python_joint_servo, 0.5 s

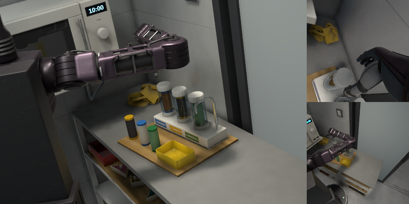R joints 59 85 -59 113 58 -68 55, 461 -403 248, 0 0 -100, 92 -39 0, 70, tips 12 -2 104, 18 80 106, 3 81 105, -10 81 102, -24 82 89. Torso joints 708. Base. Camera -1150 -491 845, 91 8 -41, 0 -98 -18
arm.servo_j([1.023, 1.483, -1.029, 1.967, 1.009, -1.185, 0.966])
arm.gripper.move(0.070)
arm.move_thumb(0.012, -0.002, 0.104)
arm.move_index(0.018, 0.080, 0.106)
arm.move_middle(0.003, 0.081, 0.105)
arm.move_ring(-0.010, 0.081, 0.102)
arm.move_little(-0.024, 0.082, 0.089)
torso.move(0.708)
base.move(0.000, 0.000, 0.000)

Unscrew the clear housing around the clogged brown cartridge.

arm.servo_j([0.989, 1.340, -1.126, 1.941, 0.759, -1.419, 1.478])
arm.move_thumb(0.013, -0.002, 0.104)
arm.move_middle(0.003, 0.080, 0.105)
torso.move(0.710)
